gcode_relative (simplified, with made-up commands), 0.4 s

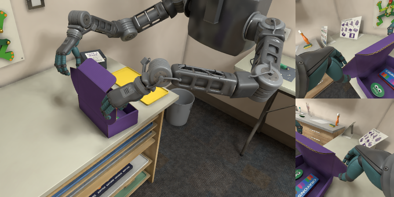R 699 -232 1002, 5 34 -94, 98 16 11, 39, tips 15 20 124, 21 74 125, 4 74 125, -13 75 122. L 710 70 1001, 1 -35 -94, -97 23 -10, 39, tips 15 -20 124, 21 -74 125, 4 -74 125, -13 -74 122. Base. Camera 1106 613 1577, -57 -55 -61, -73 67 8

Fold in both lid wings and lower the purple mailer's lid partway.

T1 G91 G1 X0.4 Y0.1 Z-0.3 A0.0 B0.1 C0.1 S26.7
T1 M100 (thumb) 0.0 7.0 0.0
T1 M100 (index) 0.0 -6.0 0.0
T1 M100 (middle) 0.0 -7.5 0.1
T1 M100 (ring) 0.0 -8.8 0.1
T2 G91 G1 X0.0 Y0.0 Z0.0 A0.0 B0.0 C0.0 S26.8
T2 M100 (thumb) 0.3 -6.6 -0.1
T2 M100 (index) 0.0 7.2 0.4
T2 M100 (middle) 0.0 7.4 0.0
T2 M100 (ring) 0.0 9.0 0.1
